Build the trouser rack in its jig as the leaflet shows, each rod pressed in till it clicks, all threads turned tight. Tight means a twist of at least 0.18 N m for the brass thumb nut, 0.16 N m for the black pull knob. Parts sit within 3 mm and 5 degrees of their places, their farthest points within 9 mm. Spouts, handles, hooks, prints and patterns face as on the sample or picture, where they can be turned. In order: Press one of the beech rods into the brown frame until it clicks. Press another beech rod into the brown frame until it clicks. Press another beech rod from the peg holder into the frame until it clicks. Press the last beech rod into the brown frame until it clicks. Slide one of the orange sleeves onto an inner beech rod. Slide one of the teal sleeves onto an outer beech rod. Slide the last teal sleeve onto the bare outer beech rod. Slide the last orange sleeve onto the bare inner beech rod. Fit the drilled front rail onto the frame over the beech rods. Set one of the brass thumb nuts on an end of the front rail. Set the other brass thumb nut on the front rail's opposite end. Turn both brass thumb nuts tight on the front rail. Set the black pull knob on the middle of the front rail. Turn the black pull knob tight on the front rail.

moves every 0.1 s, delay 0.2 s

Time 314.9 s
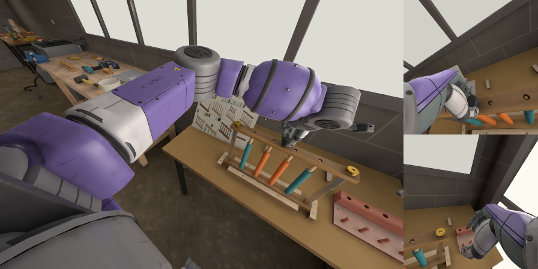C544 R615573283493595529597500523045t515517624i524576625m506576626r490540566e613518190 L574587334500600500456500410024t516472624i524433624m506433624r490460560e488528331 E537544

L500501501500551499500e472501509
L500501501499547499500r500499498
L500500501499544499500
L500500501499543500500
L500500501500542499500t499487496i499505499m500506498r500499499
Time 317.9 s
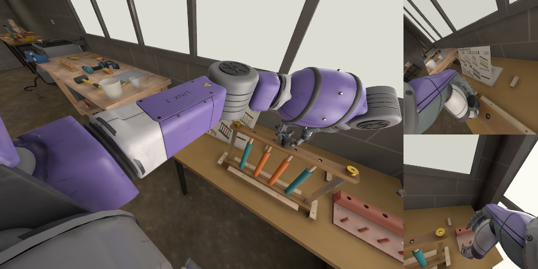C544 R615573283493595529597500523045t515517624i524576625m506576626r490540566e613518190 L575588334500600500541500409025t515473624i523433625m506433625r490459564e510532318 E537544

L499500501499554500500t500485496m500506498r500500497
L499500500499555500500t499486496i500507498r500500497
L500500500500554500500t499487497i500506499m500505499r500499497e459500516
L500500500500555500500t499488497r500499497
L500500501499551500500t499489498i499505499m500504499e471500508
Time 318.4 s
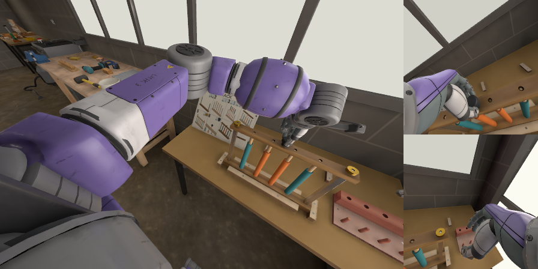C544 R615573283493595529597500523045t515517624i524576625m506576626r490540566e613518190 L574587334500600500450500413024t516473624i524433625m506433624r490460560e489528331 E537544

L500500501499547499500t499492498i499504499m500504499r500499498e481500505
L500500501500544499500t499494498i499503499m500502499
L500500501500542499500t499496499i500502500r500499500
L500500501499542499500t499497500i500501500m500501500r500500501
L500500500499537499500t499498500i500501500m500501500
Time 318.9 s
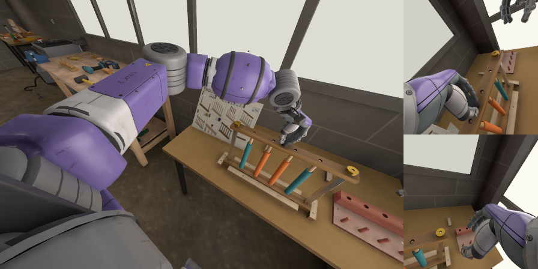C544 R615573283493595529597500523045t515517624i524576625m506576626r490540566e613518190 L574588334499600501400499491026t515473624i524433625m506433625r490458556e477531335 E537544

L500500500500532500500t500499500i500501500m500501500r500500499
L500500500500521500500t500501500i500499500m500499500r500500499
L500500500500509500500t500502500i500498500m500498500
Lt500502500i500497500m500497500
Lt500503500m500497500
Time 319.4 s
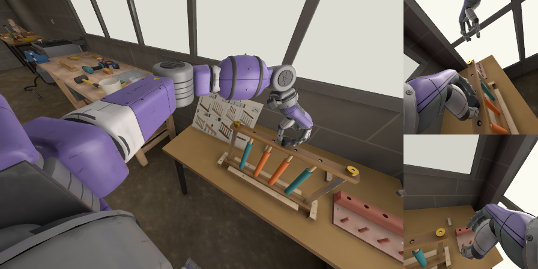C544 R615573283493595529597500523045t515517624i524576625m506576626r490540566e613518190 L574587334500600500409500541027t515474625i524432626m506432625r490458556e481537333 E537544

Lr500501503
Lr500501505
L500501500500497500500t500501500r500501505
L500501500500488500500i500499500r500501506
L500501500500477500500r500501505
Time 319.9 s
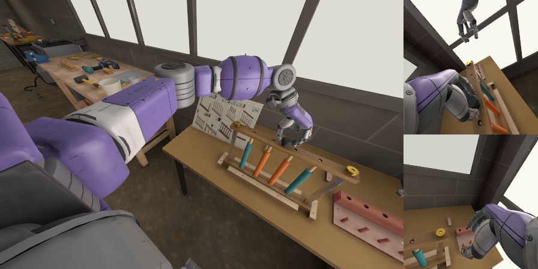C544 R615573283493595529597500523045t515517624i524576625m506576626r490540566e613518190 L574587334500600500410500543034t515478625i524429626m506428625r490459560e481537333 E537544

L500500500500467500500
L500500500500461500500r500500502
L501499499500458500500
L501499499500456500500
L501500499500453500500
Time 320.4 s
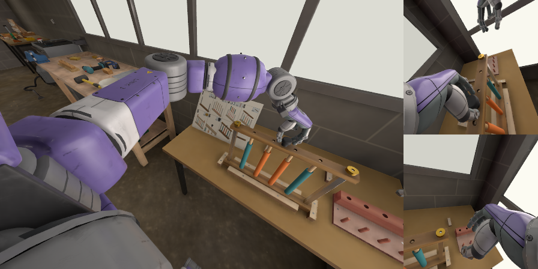C544 R615573283493595529597500523045t515517624i524576625m506576626r490540566e613518190 L574588334500600500400500501035t515478625i524428626m506428625r490460565e477532335 E537544

L501500500500451500500
L501500500500447499500
L501499501501446500500
L500500501500445500500
L500501500500446500500e544503478
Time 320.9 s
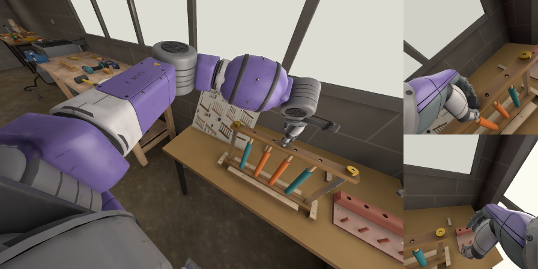C544 R615573283493595529597500523045t515517624i524576625m506576626r490540566e613518190 L575588334500600500441500419035t515478625i524428626m506428625r490460566e489528331 E537544

L500501499500446501500
L500500499500446501500
L500501499500449501500t500495500i500505500m500504500
L500501499500459501500t500496499i499503499m500502499
L500500499500474501500t501490498i499506499m500505499r500500498
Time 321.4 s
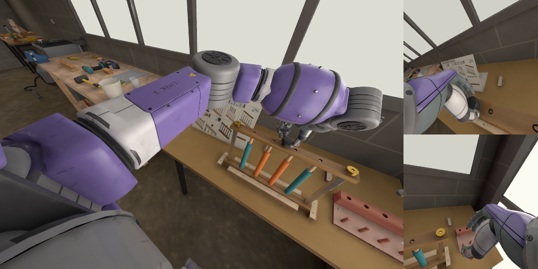C544 R615573283493595529597500523045t515517624i524576625m506576626r490540566e613518190 L575588335501600500532500405035t515478625i524428626m506428625r490460566e510532318 E537544

L499500500500499500500t502484496i499507498m500506498r500500497e501497499
L499500500500521500500t502483495i499507498m500507498r500500497e484492516
L499500501500539500500t502483495i499508498m500508497r500500497
L499501501500550500500r500500497
L499500501499556500500m500507498r500500497e455489530
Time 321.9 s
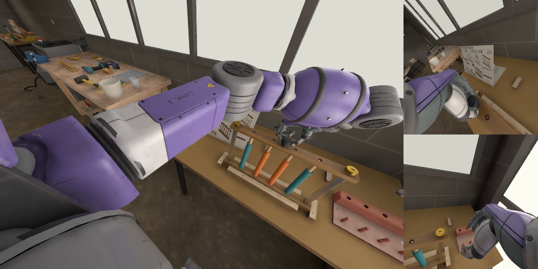C544 R615573283493595529597500523045t515517624i524576625m506576626r490540566e613518190 L575588334500600500548500412025t515473624i523433625m506433624r490460563e512532316 E537544

L499500501499557500500t500483495r500500497
L499500501500557500500r500499497
L499501500500557500500e455498521
L499500500499557500500
L499500500499555500500r500499499
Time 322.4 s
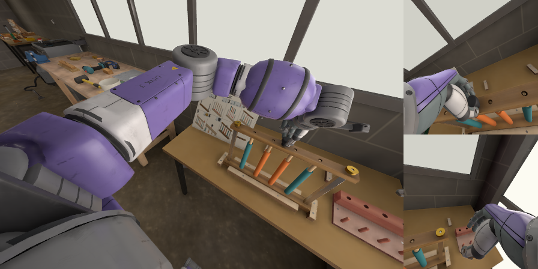C544 R615573283493595529597500523045t515517624i524576625m506576626r490540566e613518190 L575588334500600500450500414024t516473624i523433625m506433624r490459558e487528332 E537544

L500500501500548499500e477499506
L500500501500545499500t499484496r500499499
L500500501500542499500
L500500501499541499500
L500500501500541499500t499488497i500505499m500504499r500499499e509525497
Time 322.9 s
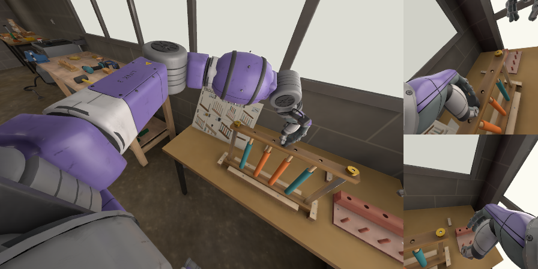C544 R615573283493595529597500523045t515517624i524576625m506576626r490540566e613518190 L574587334499600500401499484024t516473624i523433625m506433624r490458557e477529335 E537544

L500500501500537499500t499495499i500502500m500502500
L500500501500532499500t500501500i499500500m500500499r500501500
L501500500499520500500i499500500m500499500r500501501
L500500499500509500500t498502500i500499500m500498500
L500500500500502500500t498502499i500498499m500497500
